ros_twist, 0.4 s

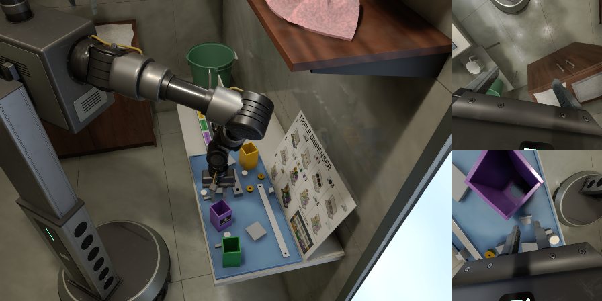R 181 -515 894, -12 -7 -99, -51 86 0, 29. L 539 330 1261, 0 0 -100, 0 100 0, 110. Camera -493 -888 1941, 62 32 -72, 47 -88 1

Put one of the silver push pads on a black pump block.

right_twist: {linear: {x: -0.001, y: -0.001, z: -0.006}, angular: {x: 0.00, y: 0.00, z: 0.00}}
right_gripper: {position: 0.029}
left_twist: {linear: {x: 0.000, y: 0.000, z: 0.000}, angular: {x: 0.00, y: 0.00, z: 0.00}}
left_gripper: {position: 0.110}
